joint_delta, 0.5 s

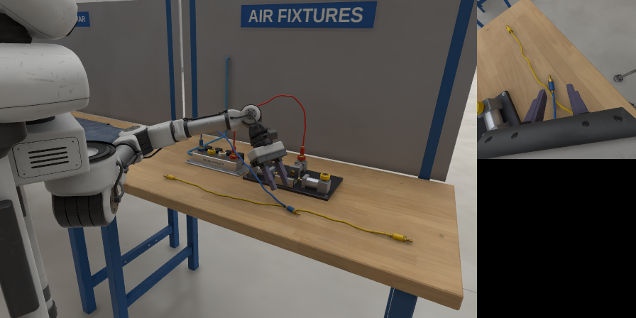R joints -62 90 77 97 -120 -78 -126, 761 -4 86, 6 -60 -79, -100 -3 -5, 40. Torso joints 555. Camera 157 -655 490, 54 77 -35, 83 -56 2

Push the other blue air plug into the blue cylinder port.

R536455513459497538479500 T502
